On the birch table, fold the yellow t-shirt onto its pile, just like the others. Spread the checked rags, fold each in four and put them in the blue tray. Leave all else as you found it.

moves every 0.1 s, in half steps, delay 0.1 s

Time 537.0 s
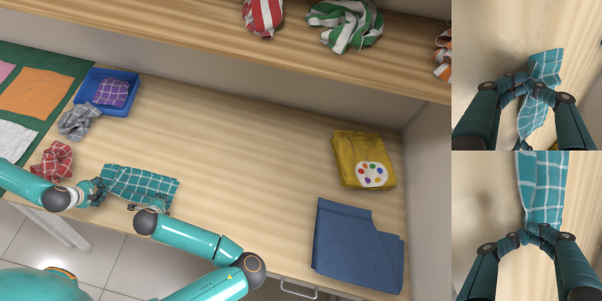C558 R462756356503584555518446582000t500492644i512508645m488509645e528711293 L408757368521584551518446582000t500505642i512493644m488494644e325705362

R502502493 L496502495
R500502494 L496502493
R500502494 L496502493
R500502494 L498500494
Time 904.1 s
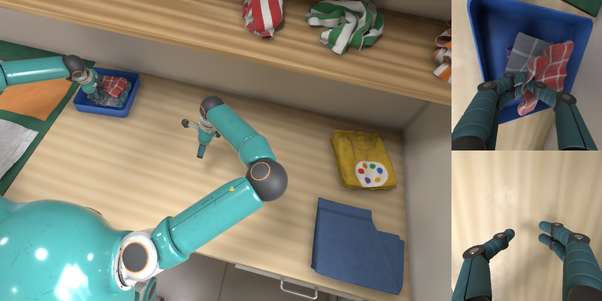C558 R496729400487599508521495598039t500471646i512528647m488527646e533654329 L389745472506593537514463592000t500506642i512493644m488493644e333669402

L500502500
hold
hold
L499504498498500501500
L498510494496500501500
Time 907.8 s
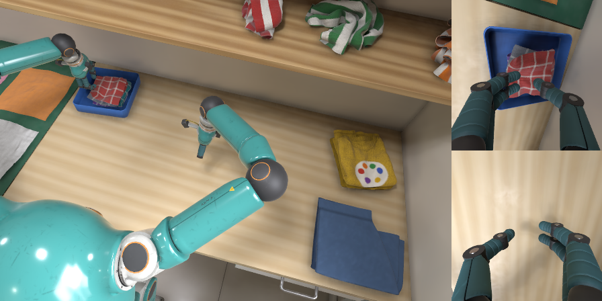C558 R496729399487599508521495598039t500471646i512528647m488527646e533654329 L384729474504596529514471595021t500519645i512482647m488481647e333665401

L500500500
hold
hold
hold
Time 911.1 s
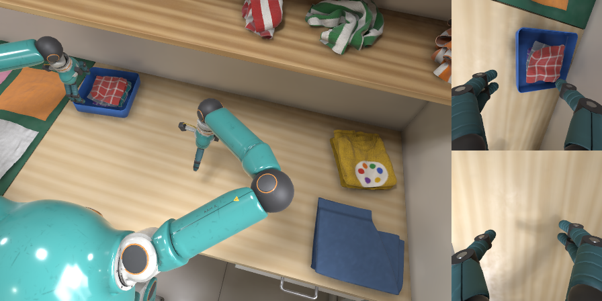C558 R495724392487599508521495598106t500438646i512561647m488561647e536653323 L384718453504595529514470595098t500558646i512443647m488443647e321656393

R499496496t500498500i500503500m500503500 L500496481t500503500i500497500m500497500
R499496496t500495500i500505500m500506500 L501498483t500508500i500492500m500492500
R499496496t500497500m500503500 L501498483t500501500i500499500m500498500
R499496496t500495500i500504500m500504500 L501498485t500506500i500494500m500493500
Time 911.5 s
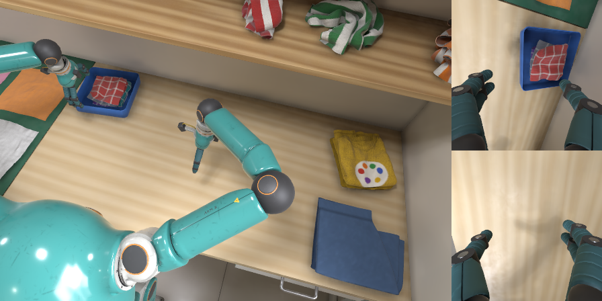C558 R494723391487599508521495598120t500431646i512568647m488569647e536653322 L385717448504596529514470595115t500567645i512434647m488435647e319655392

R499498496i500503500 L501498485499502498500t500502500i500498500m500498500
R499498496t500497500i500503500m500503500 L500500487t500506500i500494500m500494500
R501498496t500497500i500503500m500503500 L500500487t500503500i500498500m500498500
L501498489t500505500i500495500m500496500
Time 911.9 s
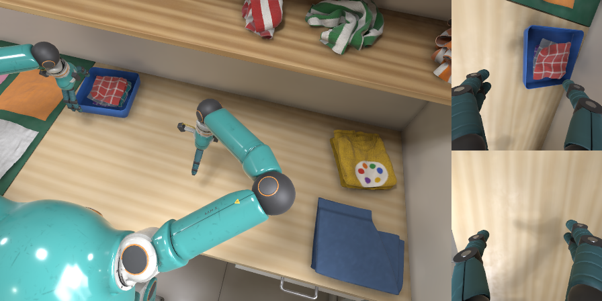C558 R494722390487599508521495598126t500426646i512573647m488572647e536653321 L385717445505596529514470594125t500571645i512429647m488429647e317655391

R499498498t500499500 L501498491i500497500
L501500496m500498500
hold
hold
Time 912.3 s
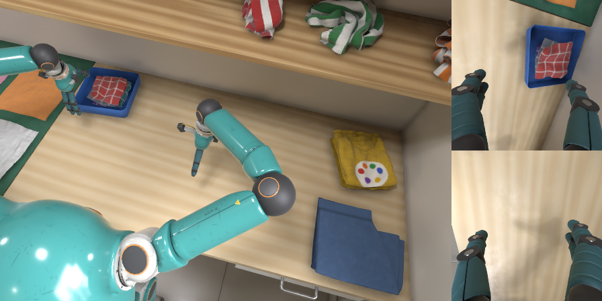C558 R494722390487599508521495598126t500425646i512574647m488574647e536653321 L385716444505596529514470594126t500575645i512426647m488426647e317655390

B496500500
B486500500
B472500500
B459500500
B448500500
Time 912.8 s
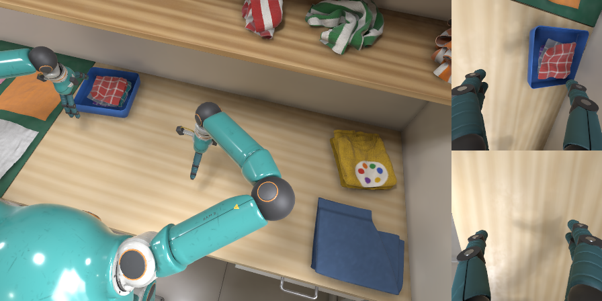C558 R492722383487599507521495598126t500425646i512574647m488574647e533653310 L383717437505596529514471595126t500575645i512426647m488426647e315655380

B442500500
B441500500
B443500500
B449500500
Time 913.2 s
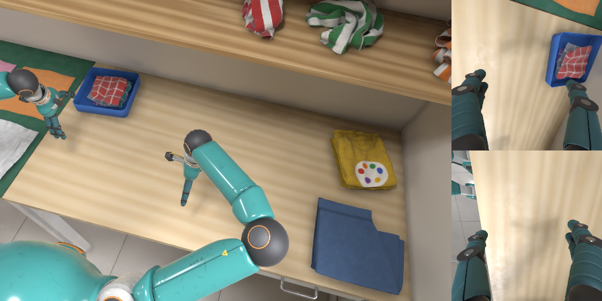C558 R486722358487599508521495598126t500425646i512574647m488574647e527653286 L377716412505596529514471594126t500575645i512426647m488426647e308655356

B458500500
B471500500
B485500500
hold
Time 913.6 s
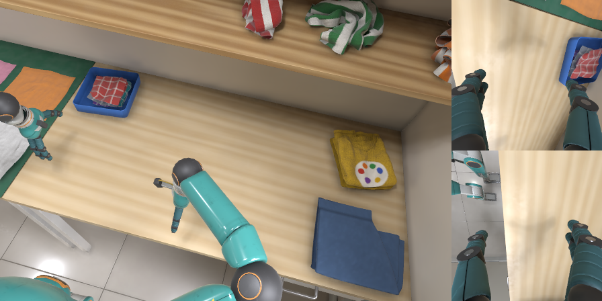C558 R482721341487599508521495598126t500425646i512574647m488574647e524653272 L373716395505595529514470594126t500575645i512426647m488426647e305655342

hold
hold
hold
hold
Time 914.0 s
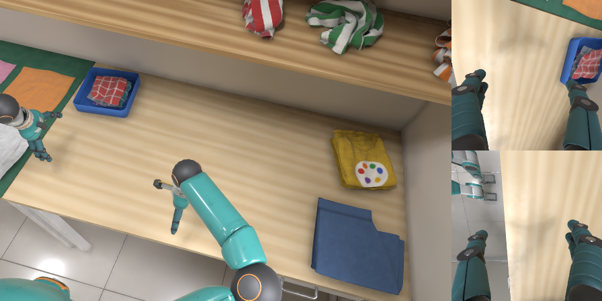C558 R482722342487599508521495598126t500425646i512574647m488574647e524653273 L373717396505596529514471595126t500575645i512426647m488426647e305655343

hold
hold
hold
hold
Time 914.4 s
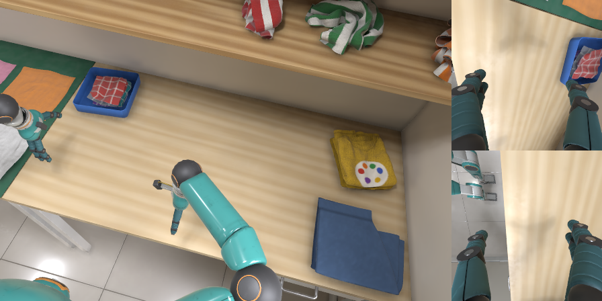C558 R482722342487599508521495598126t500425646i512574647m488574647e524653273 L373716396505596529514471594126t500575645i512426647m488426647e305655342

hold
hold
hold
hold
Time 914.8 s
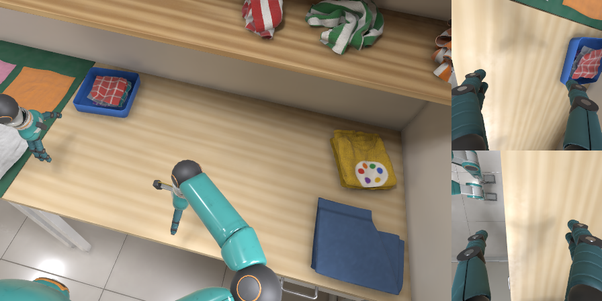C558 R482722342487599508521495598126t500425646i512574647m488574647e524653273 L373716396505596529514471594126t500575645i512426647m488426647e305655342

hold
hold
hold
hold
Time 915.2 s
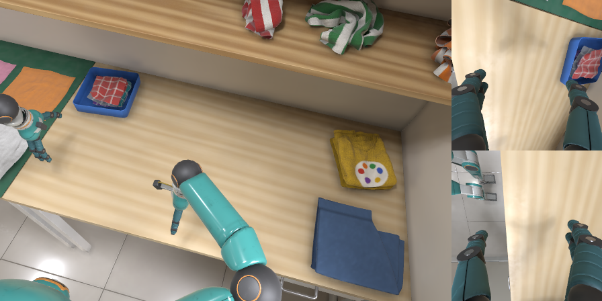C558 R482722342487599508521495598126t500425646i512574647m488574647e524653273 L373716396505596529514471594126t500575645i512426647m488426647e305655342

done
